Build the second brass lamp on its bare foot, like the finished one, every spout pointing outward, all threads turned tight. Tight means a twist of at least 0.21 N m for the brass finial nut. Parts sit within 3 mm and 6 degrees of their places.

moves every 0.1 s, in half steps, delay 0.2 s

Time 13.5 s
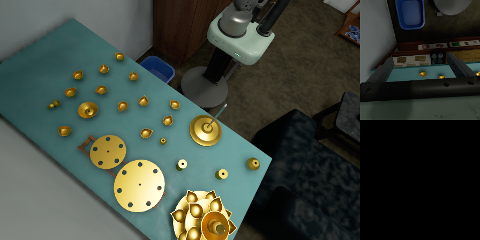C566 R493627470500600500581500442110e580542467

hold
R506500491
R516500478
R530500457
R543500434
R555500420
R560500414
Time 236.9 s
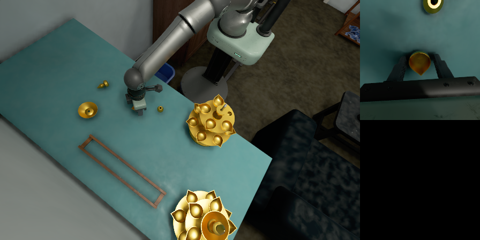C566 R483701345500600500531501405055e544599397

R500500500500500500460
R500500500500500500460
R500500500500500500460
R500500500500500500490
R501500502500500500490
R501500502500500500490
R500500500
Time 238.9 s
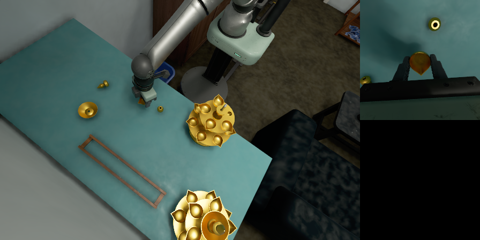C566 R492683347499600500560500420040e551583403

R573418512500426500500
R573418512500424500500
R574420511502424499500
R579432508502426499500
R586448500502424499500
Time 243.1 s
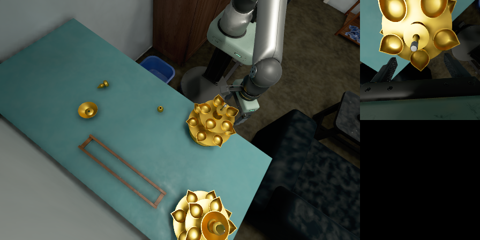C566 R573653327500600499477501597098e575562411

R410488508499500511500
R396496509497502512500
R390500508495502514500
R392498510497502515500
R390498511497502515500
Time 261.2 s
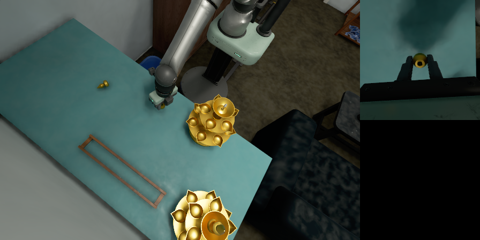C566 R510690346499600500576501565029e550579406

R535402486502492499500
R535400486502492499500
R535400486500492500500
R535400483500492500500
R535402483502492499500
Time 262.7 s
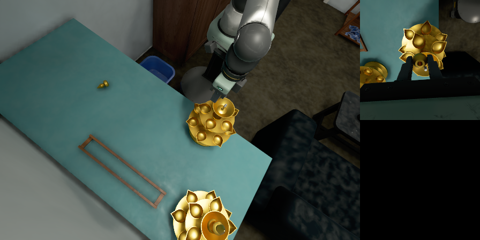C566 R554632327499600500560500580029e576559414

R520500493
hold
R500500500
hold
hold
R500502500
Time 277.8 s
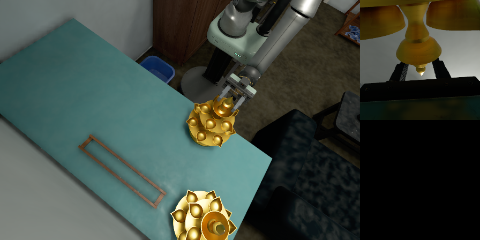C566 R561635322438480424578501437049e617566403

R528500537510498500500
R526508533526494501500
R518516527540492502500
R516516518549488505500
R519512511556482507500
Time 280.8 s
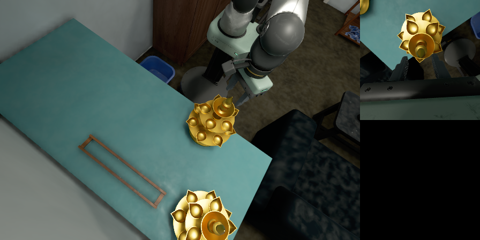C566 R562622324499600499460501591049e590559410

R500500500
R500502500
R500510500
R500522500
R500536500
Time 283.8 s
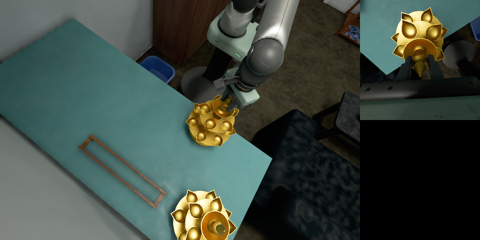C566 R561637324500600500458500591032e589560408

R501504502500610500500
R500504500500610500500
R500504500500610500500
R500504500500608500500e528508491
R502504499500608500500
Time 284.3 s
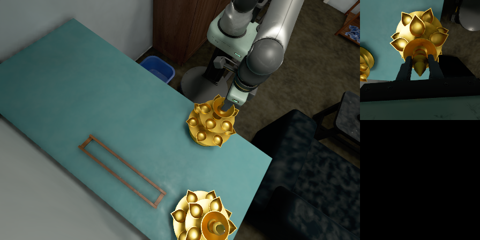C566 R562637324500600500552500586032e595561406

R502504499500610500500
R500504500498608501500
R499504498498608501500
R499504498500610500500e527512487
R499504498500610500500
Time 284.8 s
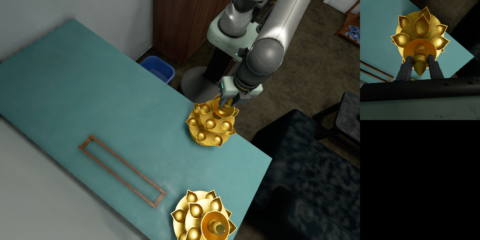C566 R562637324500600500600500499032e601563404

R499504498500608500500
R499504498500608500500
R497504500500608500500e527518487
R497504500500608500500
R497504500501610502500
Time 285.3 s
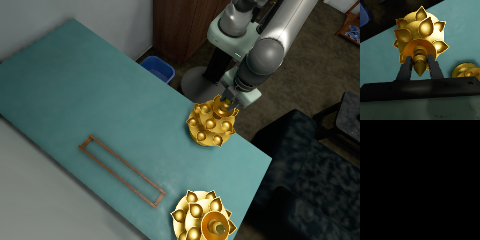C566 R562637324500600500549500413032e607566401

R497504500501610502500
R498504501500608500500
R498504501500608500500e528524484
R498504501501610502500
R498504501501610502500
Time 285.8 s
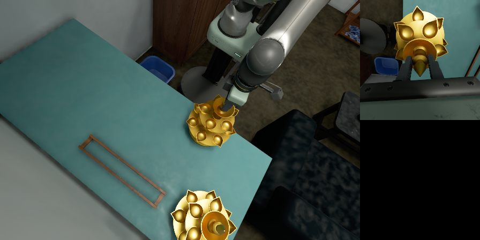C566 R562637324500600500450500413032e614571397

R498504501500610500500
R498504501500610500500
R498504501501608502500e522530483
R500504503501608502500
R500504503500602500500
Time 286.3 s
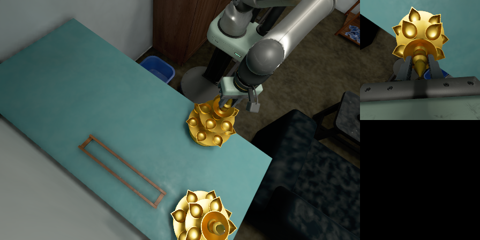C566 R562637324500600500400500500032e620577393

R500502503500562500500
R500502503501522502500
hold
hold
R500500500500500500500
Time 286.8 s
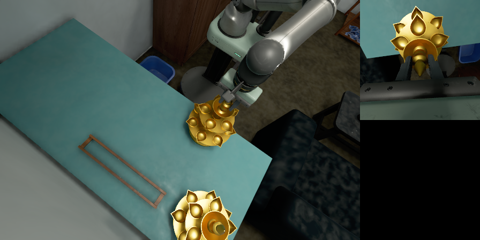C566 R562637324500600500423500564032e623581391

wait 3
R501502502501454502510
R501502502503406500508
R498502501502392499500
R500500500500392500500e483476513
R500500500500390500500
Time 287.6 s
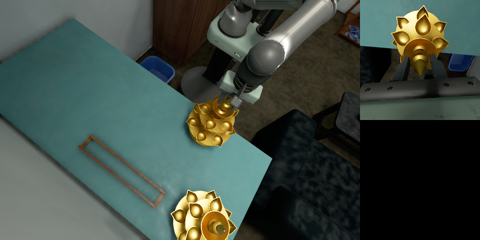C566 R562638324500600500406499533041e621579392

R500500500500390500500
R497498500500390500500e483480513
R500500500500392500500
R502502499502392499500
R500498500502392499500
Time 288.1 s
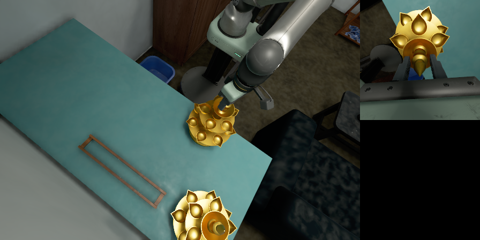C566 R561637324499600500425500434040e616572396

R500498500500390500500e480482513
R501500502500390500500
R500500500500392500500
R499500498502392499500
R502500499502390499500e477490510
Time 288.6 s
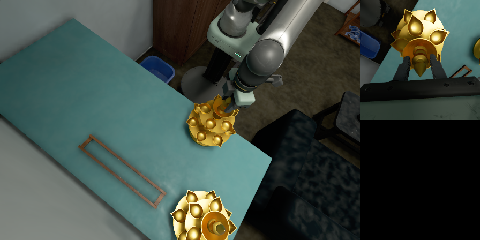C566 R562638324499600500521500402040e609567400

R500500500500390500500
R501500502500392500500
R498500501500392500500
R500500500500392500500e480494507
R500500500502392499500
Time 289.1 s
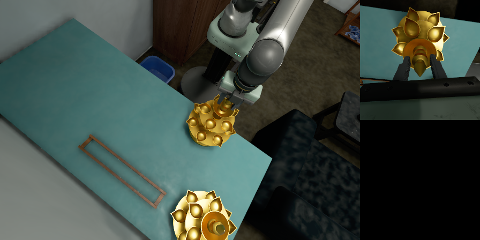C566 R562638324499600500595501470040e602564403

R502500499502390499500
R500500500500390500500
R500500500500390500500
R500500500500392500500e482496506
R498500501500392500500
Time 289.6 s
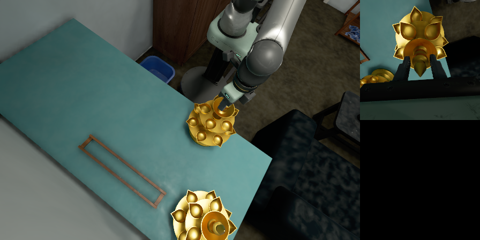C566 R562638324500600500573500568040e596562406

R500500500500398500500
R499500498500438500500
R500500500500480500500
hold
hold
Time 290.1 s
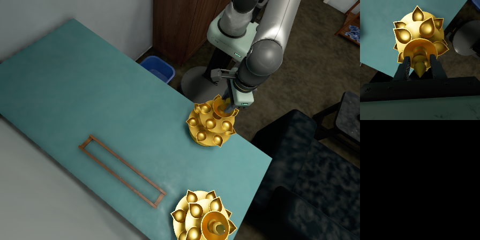C566 R561638324500600500492500600040e591561407

R500500500500548500460
R500500500500594500500
R500500500500608500500e527504492
R500500500500610500500
R500500500500608500500
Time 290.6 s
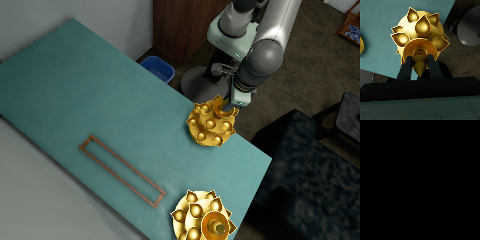C566 R562638324500600500526500597031e592561407

R500500500500608500500
R500500500500610500500
R500500500500610500500e527508489
R500500500500608500500
R500500500500608500500
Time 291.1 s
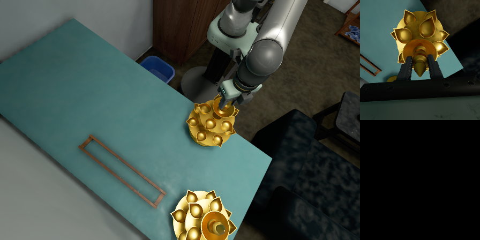C566 R562638324500600500597500525031e598562405

R499500498500608500500
R499500498500610500500e527514487
R499500498500610500500
R499500498500608500500
R497500500500608500500
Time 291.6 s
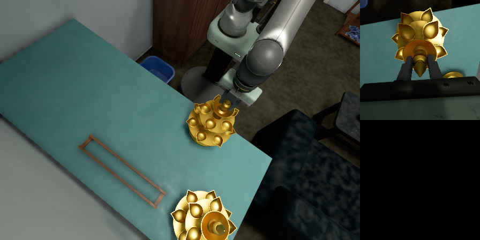C566 R562638324500600500569500428030e606565402

R497500500500610500500e526518488
R498500501500610500500
R498500501500608500500
R498500501500608500500
R498500501500610500500e525524483
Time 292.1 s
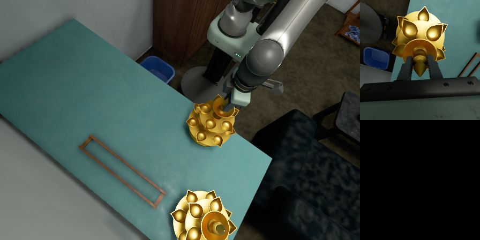C566 R562638324500600500472500404030e612569398

R498500501500610500500
R498500501501608502500
R498500501501608502500
R498500501501610502500e521526484
R498500501500610500500
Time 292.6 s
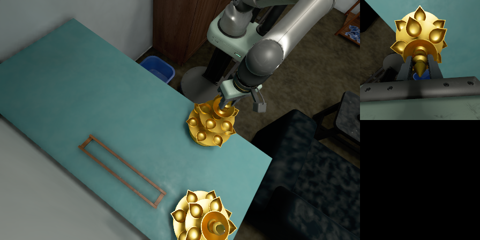C566 R562638324500600500403500477030e618575394

R498500501500602500500
R500500503501562502500
hold
hold
hold
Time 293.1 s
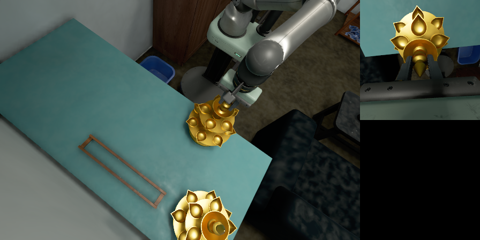C566 R562638324500600500422500562030e622581391

R500500500500500500500
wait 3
R501500502500452500510
R501500502500406500500
R500500500501392502500
R500500500501390502500e484480512
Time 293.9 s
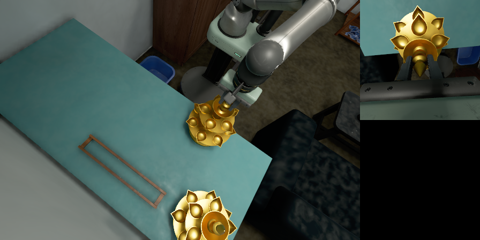C566 R562638324500600500419500559030e622580392

R500500500500390500500
R500500500500390500500
R500498500502390499500
R500500500502392499500e479482511
R500500500500392500500
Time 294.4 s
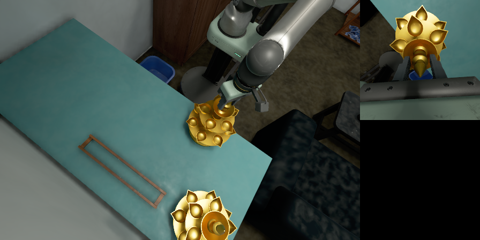C566 R562638324500600500413500450040e616573396

R500500500500392500500
R498498501500390500500
R500500500500390500500e479486511
R500500500502392499500
R500500500500392500500
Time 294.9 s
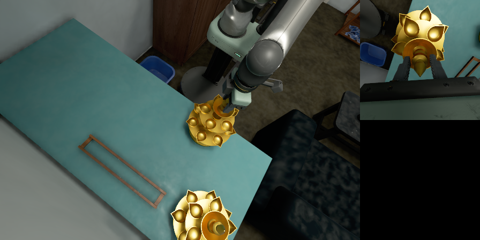C566 R562638324499600500501500400040e609567400

R498500501500392500500
R501500502500390500500e480492507
R500500497500390500500
R502500499500390500500
R500498500500392500500
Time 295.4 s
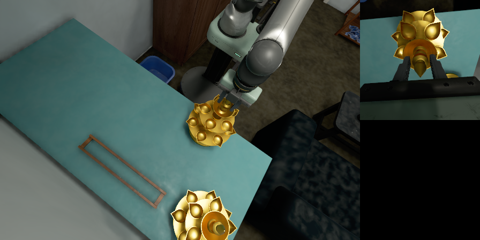C566 R562638324500600500582500442040e603564403

R498500501500392500500
R500500500500392500500
R500500500500392500500e484496505
R500500500500392500500
R500500500501390502500
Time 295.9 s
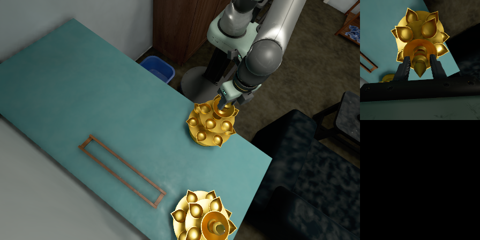C566 R562638324500600500585500552040e596562406

R498500501500390500500
R502500499500398500500
R500500500500438500500
R500500500500480500500
hold
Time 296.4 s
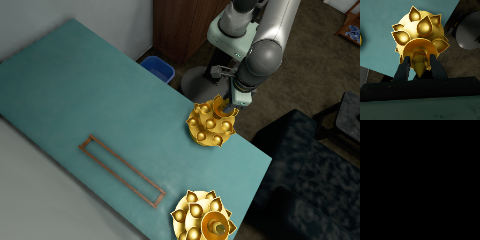C566 R562638324500600500508500600040e590561407

hold
R500500500500548500461
R500500500500594500500e524502492
R501500502500608500500
R500500500500608500500
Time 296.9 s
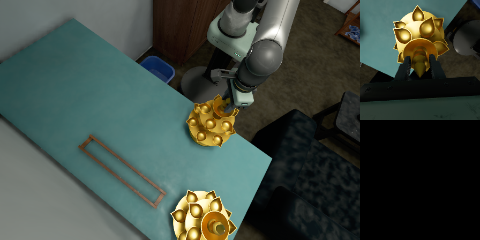C566 R561638324500600500504500600031e591561407

R500500500500610500500
R500500500500610500500
R500500500500610500500e527508489
R500500500500608500500
R500500500500608500500
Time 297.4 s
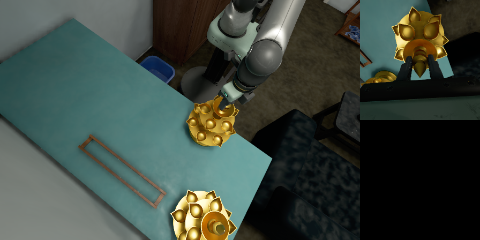C566 R562638324500600500589500546031e597562405

R500500500500608500500
R499500498500610500500
R499500498500610500500e527514487
R499500498500608500500
R499500498501608502500
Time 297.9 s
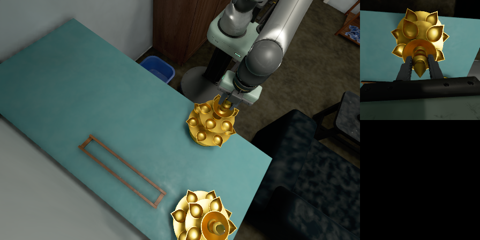C566 R562638324500600500589500455031e603564403

R497500500501610502500
R497500500501610502500e527518487
R498500501500608500500
R498500501501608502500
R498500501501610502500
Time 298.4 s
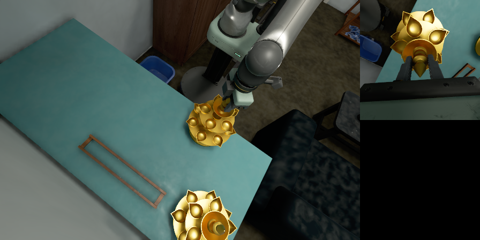C566 R562638324500600500494500400031e610568399

R498500501500610500500e526522485
R498500501500608500500
R498500501501608502500
R498500501501608502500
R498500501501610502500e522526486
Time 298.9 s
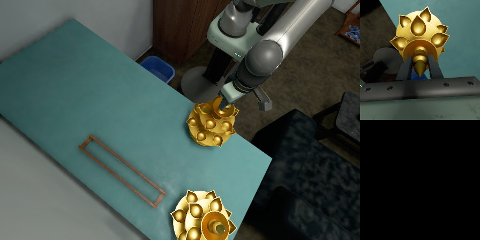C566 R562638324500600500415500447031e617573395

R498500501501610502500
R500500503501602502500
R500500503501562502500
hold
R501500502501502502500
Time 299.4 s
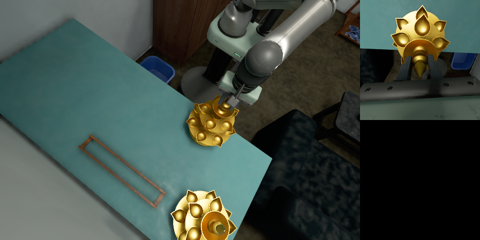C566 R562638324500600500416500555031e621580392

hold
R501500502500492500510e503504498
R501500502500452500508
R500500500501410502500
R498500501501392502500
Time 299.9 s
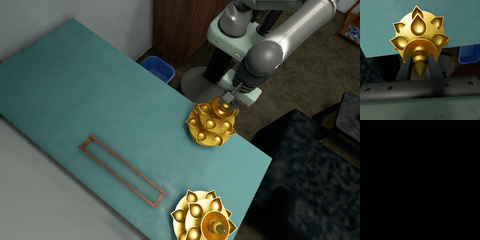C566 R562638324500600500421500561041e622580391

R500500500500390500500e483478513
R500500500500390500500
R499500498500390500500
R500498500502392499500
R500498500500392500500
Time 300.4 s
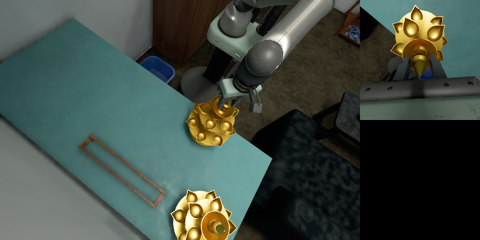C566 R562638324500600500405500468039e618574395

R500500500500390500500e481482512
R501500502500390500500
R502500499500390500500
R498500501500392500500
R500500500500392500500e477490510
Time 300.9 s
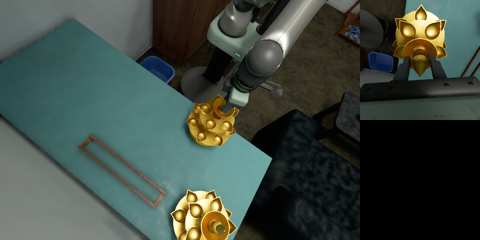C566 R562638324500600500481500402039e611568399

R500500500500390500500
R500500500500390500500
R500498500500392500500
R500500500500390500500
R500500500501390502500e482492506
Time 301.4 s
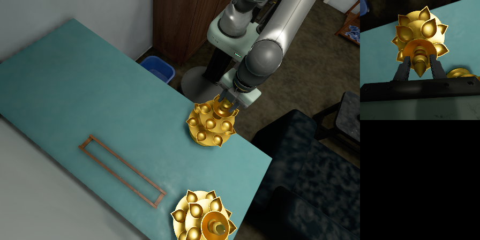C566 R562638324500600500576500435039e604565402

R500500500501392502500
R502500499500392500500
R498500501502392499500
R500500500500390500500
R502500499500390500500e482496506
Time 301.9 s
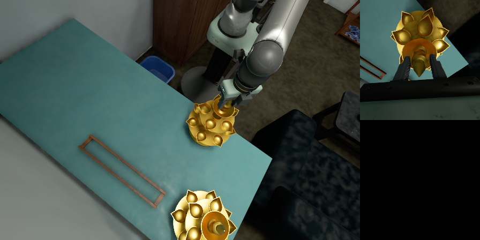C566 R562638324500600500594500535039e598562405

R500500500500390500500
R500500500500390500500
R498500501500400500500
R500500500500438500500
hold
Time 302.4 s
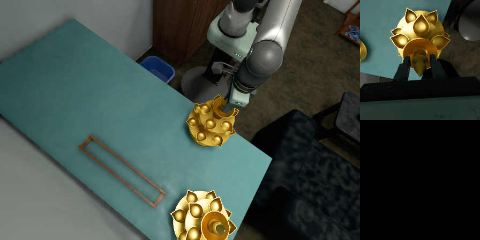C566 R562638324500600500525500597039e591561407

hold
hold
R500500500500548500461e516502495
R500500500500594500500
R501500502500608500500
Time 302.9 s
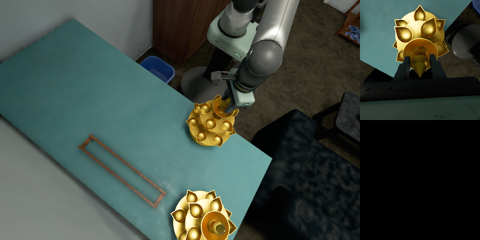C566 R562638324500600500488500599039e590561408

R500500500500610500500
R500500500500608500500
R502500499500608500500e526506491
R502500499500610500500
R500500500500610500500
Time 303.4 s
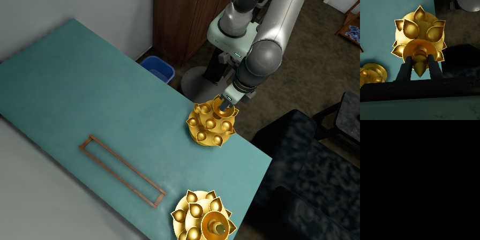C566 R562638324500600500576500565031e595561406

R500500500500608500500
R499500498500608500500e526512488
R499500498500610500500
R499500498500610500500
R499500498500608500500
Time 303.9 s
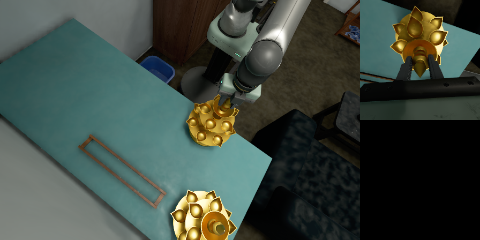C566 R562638324500600500597500476031e602564403

R497500500500608500500e527514487
R497500500501610502500
R497500500501610502500
R497500500501608502500
R498500501501608502500
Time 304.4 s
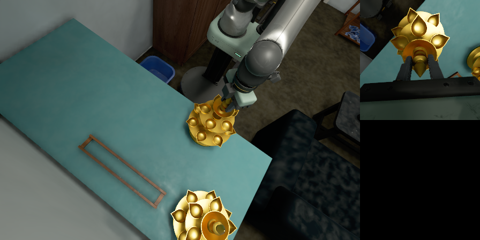C566 R562638324501600500527500404031e609567400

R498500501501610502500e526522485
R498500501500610500500
R498500501500610500500
R498500501501608502500
R498500501501608502500e524528482
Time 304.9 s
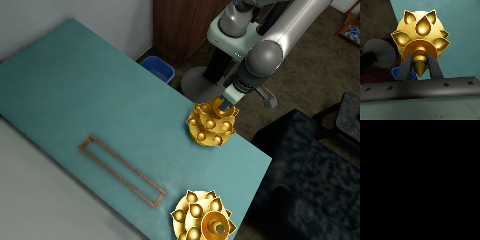C566 R562638324500600500422500437031e615572396

R498500501500610500500
R500500503500610500500
R500500503501600502500
R500500503501562502500
hold
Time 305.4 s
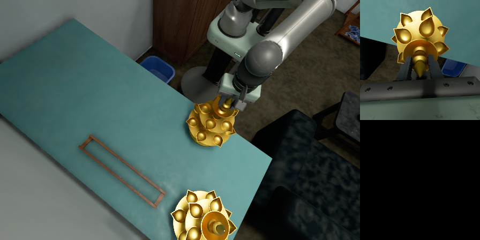C566 R562638323500600500407500537031e621579392

hold
hold
R500500503500454500510e497496502
R500500503501408502508
R500500500501392502500
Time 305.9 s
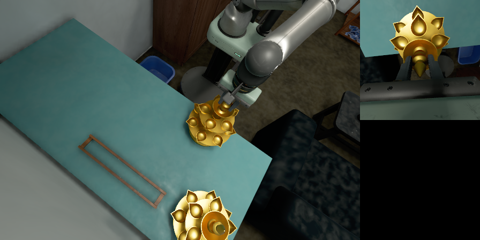C566 R562638324500600500420500561031e622580391

R502500499500390500500
R500500500500392500500
R500500500500394500500e481482512
R500500500500394500500
R500500500500392500500
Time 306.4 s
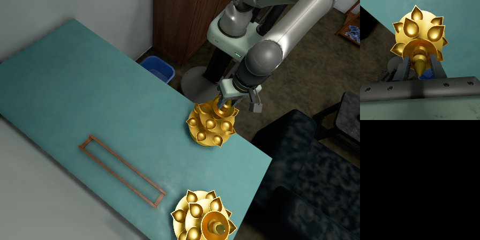C566 R562638324500600500403500478039e617574395

R500498500500394500500
R500500500500394500500
R500500500500392500500e482486509
R500500500500392500500
R500500500501394502500
